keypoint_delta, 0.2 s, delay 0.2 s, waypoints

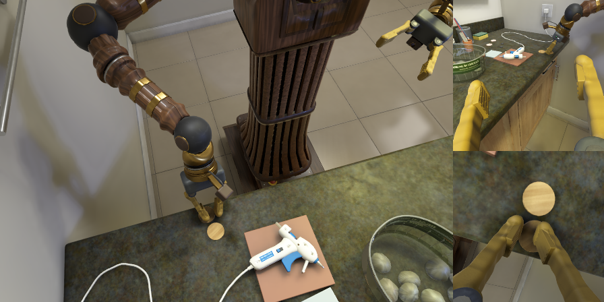R -80 637 204, 7 90 -44, -92 -11 -37, 15. L 358 464 488, -70 7 -71, -70 -26 67, 100. Camera 1566, -6 87 50, 100 7 0

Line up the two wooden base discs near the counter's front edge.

R435505448518498505513497493 L499500499501500500501500500
